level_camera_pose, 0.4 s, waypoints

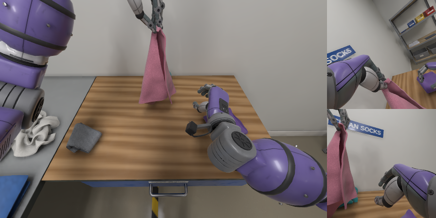R 123 321 320, -25 66 71, 46 -56 69, 30, tips 15 25 124, 21 69 125, 4 69 125, -12 70 121. L -18 124 402, 38 91 18, -82 42 -40, 0, tips 17 -37 125, 21 -51 126, 4 -49 123, -12 -47 120. Base. Head 0 50. Camera 1301, 0 77 64, 100 0 0
R531580330475566571546444569030t500500500i500500500m500500500r500500500 L495531351538591518418542460000t500500500i500500500m500500500r500500500 B500500500 E500500

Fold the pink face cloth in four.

R523580326479560577566450556030 Lt502469486i498520491m501505498 B499500500 E500499
